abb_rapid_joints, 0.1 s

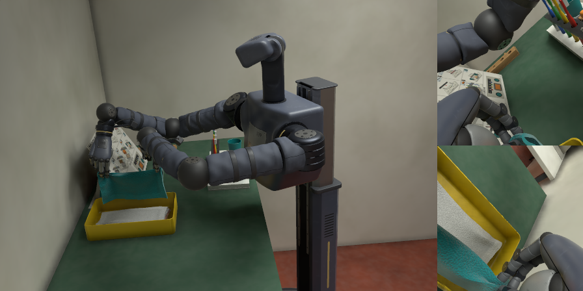R joints 57 47 -31 87 76 -94 -50, 585 -325 181, 14 -23 -96, 34 92 -18, 0, tips 17 41 124, 24 57 126, 6 54 124, -10 43 56, -22 41 51. L joints 87 -6 -87 79 106 -49 -33, 403 -262 181, 1 -19 -98, 32 93 -17, 0, tips 15 -42 123, 24 -57 126, 5 -56 125, -10 -43 56, -22 -42 51. Torso joints 655. Base. Camera 745 1304 906, -33 -86 -38, -92 38 -7
T_ROB_R: MoveAbsJ [57.1,47.3,-30.8,87.1,76.4,-93.6,-49.9], vmax, fine, tool0;
T_ROB_R: g_MoveTo 0.0;
T_ROB_R: Set_thumb [16.7,40.6,123.7];
T_ROB_R: Set_index [23.6,56.6,125.7];
T_ROB_R: Set_middle [6.0,54.1,124.4];
T_ROB_R: Set_ring [-10.0,42.7,56.1];
T_ROB_R: Set_little [-21.7,41.4,51.2];
T_ROB_L: MoveAbsJ [87.3,-5.5,-86.7,78.6,106.3,-49.4,-32.8], vmax, fine, tool0;
T_ROB_L: g_MoveTo 0.0;
T_ROB_L: Set_thumb [14.6,-41.6,122.9];
T_ROB_L: Set_index [23.7,-56.6,125.8];
T_ROB_L: Set_middle [5.2,-56.1,124.9];
T_ROB_L: Set_ring [-10.0,-43.0,55.9];
T_ROB_L: Set_little [-22.0,-42.0,50.9];
Set_torso [654.8];
Set_base [0.0,0.0,0.0];

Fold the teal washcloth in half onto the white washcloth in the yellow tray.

T_ROB_R: MoveAbsJ [56.8,47.3,-30.9,87.1,76.3,-93.3,-50.0], vmax, fine, tool0;
T_ROB_R: Set_thumb [17.8,60.0,115.5];
T_ROB_R: Set_index [21.4,45.4,121.5];
T_ROB_R: Set_middle [5.5,46.2,120.5];
T_ROB_R: Set_ring [-10.1,42.6,56.0];
T_ROB_R: Set_little [-21.1,40.8,51.8];
T_ROB_L: MoveAbsJ [87.0,-5.5,-86.9,78.6,106.2,-49.3,-32.9], vmax, fine, tool0;
T_ROB_L: g_MoveTo 0.2;
T_ROB_L: Set_thumb [16.8,-57.6,116.5];
T_ROB_L: Set_index [21.4,-46.1,121.4];
T_ROB_L: Set_middle [5.1,-46.5,119.9];
T_ROB_L: Set_ring [-10.2,-42.8,56.2];
T_ROB_L: Set_little [-21.3,-41.2,51.7];
